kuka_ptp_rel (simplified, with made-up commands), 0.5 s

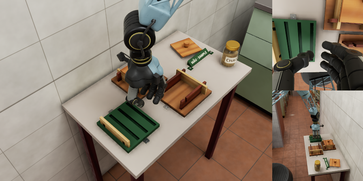R joints 27 49 25 110 134 -33 -42, 665 -91 90, -2 -7 -100, -28 -96 8, 18, tips 0 -22 176, 30 19 178, 0 19 178, -30 19 178. Torso joints 541. Camera 380 439 766, 35 -59 -73, -87 -49 -3

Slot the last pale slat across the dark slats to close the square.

PTP_REL {A1 -8.75, A2 4.32, A3 1.57, A4 -7.61, A5 2.36, A6 -4.31, A7 5.09}
GRIP(18.3)
